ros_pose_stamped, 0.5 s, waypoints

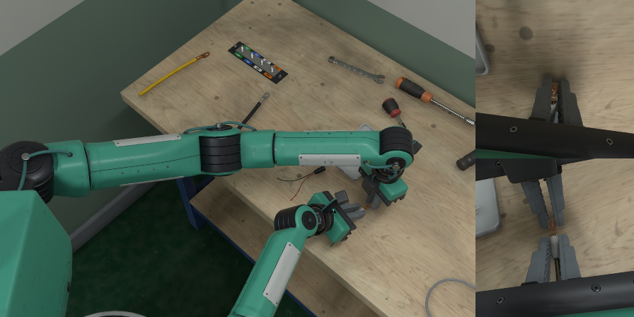R 743 308 18, 71 41 -57, 50 -87 0, 11. L 784 331 17, -11 -6 -99, 49 -87 0, 9. Camera 565 -329 1225, -7 55 -83, 100 0 -8
right_pose: {position: {x: 0.7433, y: 0.3079, z: 0.0178}, orientation: {x: -0.855, y: -0.229, z: -0.450, w: 0.121}}
right_gripper: {position: 0.0114}
left_pose: {position: {x: 0.7836, y: 0.3315, z: 0.0171}, orientation: {x: 0.966, y: 0.251, z: -0.062, w: 0.014}}
left_gripper: {position: 0.0085}

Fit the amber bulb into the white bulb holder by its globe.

right_pose: {position: {x: 0.7437, y: 0.3078, z: 0.0175}, orientation: {x: -0.857, y: -0.222, z: -0.450, w: 0.118}}
right_gripper: {position: 0.0004}
left_pose: {position: {x: 0.7784, y: 0.3273, z: 0.0162}, orientation: {x: 0.966, y: 0.250, z: -0.062, w: 0.014}}
left_gripper: {position: 0.0000}
